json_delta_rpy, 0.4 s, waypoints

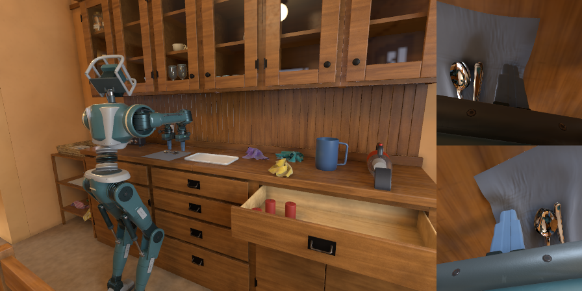R 555 -35 213, 0 0 -100, -100 0 0, 0. L 549 105 213, 1 0 -100, 100 -3 1, 0. Base. Camera -770 -1289 599, 80 56 -20, 57 -82 -3

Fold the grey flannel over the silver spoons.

{"right": {"position": {"x": 1.3, "y": -1.9, "z": 1.1}, "rotation": {"roll": 0.0, "pitch": 0.0, "yaw": 3.3}, "grip": 0.36}, "left": {"position": {"x": 1.0, "y": 1.7, "z": 1.1}, "rotation": {"roll": 0.0, "pitch": 0.0, "yaw": -3.3}, "grip": 0.38}, "base": {"forward": 0.3, "left": -0.7, "turn_left": 0.0}}
